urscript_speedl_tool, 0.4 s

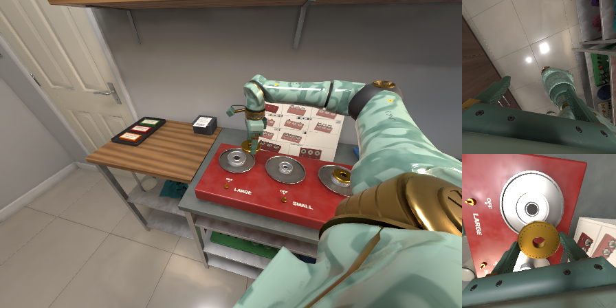R 82 368 498, 0 100 0, -6 0 100, 78. L -457 238 -95, 0 100 0, 76 0 65, 110. Base. Head -41 40. Camera 521, 0 64 77, 100 0 0

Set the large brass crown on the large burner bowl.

speedl(in_tool([0.006, -0.006, 0.012, 0.00, 0.00, 0.00]), a=5) # right
rq_move(97) # right
speedl(in_tool([0.000, 0.000, 0.000, 0.00, 0.00, 0.00]), a=5) # left
rq_move(0) # left
set_base([0.000, 0.000, 0.000])
set_head([0.00, 0.00])
